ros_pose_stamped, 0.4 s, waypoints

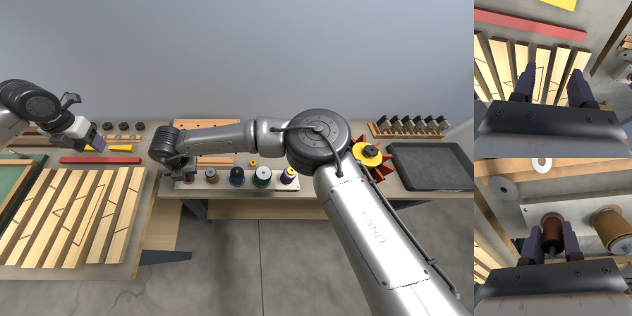R 457 168 925, 0 0 -100, 8 -100 0, 29. L 512 442 1015, 0 1 -100, 0 -100 -1, 50. Base. Head 0 61. Camera 226 0 1450, 49 0 -87, 0 -100 0
right_pose: {position: {x: 0.4573, y: 0.1685, z: 0.9255}, orientation: {x: 0.999, y: 0.041, z: 0.000, w: 0.001}}
right_gripper: {position: 0.0289}
left_pose: {position: {x: 0.5125, y: 0.4417, z: 1.0147}, orientation: {x: -1.000, y: 0.002, z: -0.002, w: 0.003}}
left_gripper: {position: 0.0496}
base: {forward: 0.0000, left: 0.0000, turn_left: 0.000}
head: {pan: 0.000, tilt: 1.061}

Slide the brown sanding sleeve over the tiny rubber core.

right_pose: {position: {x: 0.4569, y: 0.1686, z: 0.9266}, orientation: {x: 0.999, y: 0.041, z: 0.001, w: -0.001}}
right_gripper: {position: 0.0439}
left_pose: {position: {x: 0.5124, y: 0.4417, z: 1.0146}, orientation: {x: -1.000, y: 0.002, z: -0.002, w: 0.002}}
base: {forward: 0.0000, left: -0.0001, turn_left: 0.000}
